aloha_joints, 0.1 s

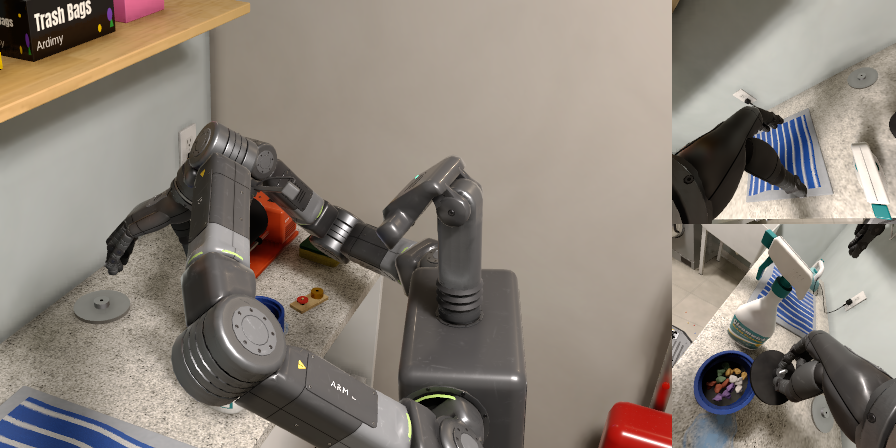R joints 76 46 -30 106 95 -100 -11, 449 -203 1045, 0 0 -100, 40 92 0, 5, tips 15 33 124, 17 60 125, 7 45 63, -10 43 56, -22 42 51. L joints 136 18 -84 87 91 -97 69, 478 16 1199, 0 0 -100, -100 0 0, 96, tips 15 12 123, 21 -106 124, 4 -106 125, -13 -107 122, -28 -104 102. Torso joints 216. Base. Camera 101 979 1831, 11 -87 -48, -99 -15 5
[2.366, 0.313, -1.468, 1.510, 1.594, -1.684, 1.200, 1.00, 0.015, 0.012, 0.123, 0.021, -0.106, 0.124, 0.004, -0.106, 0.125, -0.013, -0.107, 0.122, -0.028, -0.104, 0.102, 1.327, 0.804, -0.523, 1.853, 1.666, -1.750, -0.198, 0.05, 0.015, 0.033, 0.124, 0.017, 0.060, 0.125, 0.007, 0.045, 0.063, -0.010, 0.043, 0.056, -0.022, 0.042, 0.051, 0.216, 0.000, 0.000, 0.000]

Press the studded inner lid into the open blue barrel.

[2.365, 0.314, -1.469, 1.509, 1.593, -1.684, 1.199, 1.00, 0.015, 0.012, 0.123, 0.021, -0.106, 0.124, 0.004, -0.106, 0.125, -0.013, -0.107, 0.122, -0.028, -0.104, 0.102, 1.259, 0.878, -0.469, 1.984, 1.728, -1.735, -0.140, 0.00, 0.016, 0.048, 0.119, 0.018, 0.045, 0.120, 0.007, 0.045, 0.063, -0.010, 0.043, 0.056, -0.021, 0.041, 0.052, 0.216, 0.000, 0.000, 0.000]
